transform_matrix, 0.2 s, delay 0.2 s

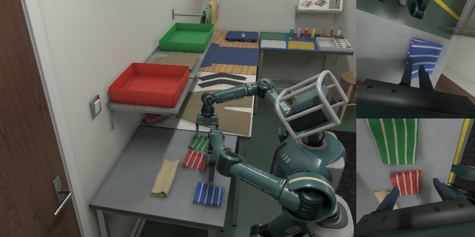R 489 -324 116, -3 20 -98, -99 -14 0, 89. L 423 -67 48, 0 53 -85, -1 85 53, 18. Base. Camera 261 1128 1095, 22 -83 -51, -97 -24 -3
right matrix: 0.141 -0.990 -0.026 0.489 -0.969 -0.143 0.203 -0.324 -0.205 -0.004 -0.979 0.116; gripper: 0.089
left matrix: -1.000 -0.011 -0.001 0.423 -0.010 0.849 0.528 -0.067 -0.005 0.528 -0.849 0.048; gripper: 0.018
base: 0.000 0.000 0.000

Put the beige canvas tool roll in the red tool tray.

left matrix: -1.000 -0.007 -0.006 0.424 -0.009 0.889 0.457 -0.071 0.002 0.457 -0.890 0.065; gripper: 0.021
